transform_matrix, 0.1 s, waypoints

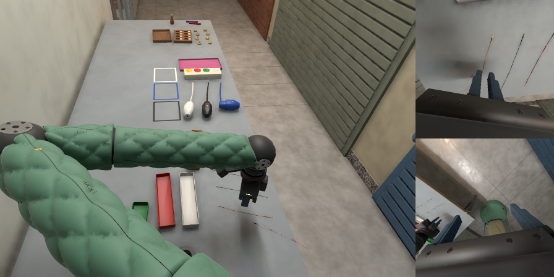R 640 31 371, 0 0 -100, 0 -100 0, 110. L 508 406 70, 0 0 -100, 97 24 0, 15. Camera 34 334 751, 66 29 -69, 45 -89 5
right matrix: 1.000 0.001 -0.002 0.640 0.001 -1.000 -0.002 0.031 -0.002 0.002 -1.000 0.371; gripper: 0.110
left matrix: -0.243 0.970 0.001 0.508 0.970 0.243 -0.001 0.406 -0.001 0.001 -1.000 0.070; gripper: 0.015

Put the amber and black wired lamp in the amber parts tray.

right matrix: 1.000 0.001 -0.001 0.640 0.001 -1.000 -0.001 0.032 -0.001 0.001 -1.000 0.371
left matrix: -0.243 0.970 0.003 0.507 0.970 0.243 -0.001 0.398 -0.002 0.002 -1.000 0.026
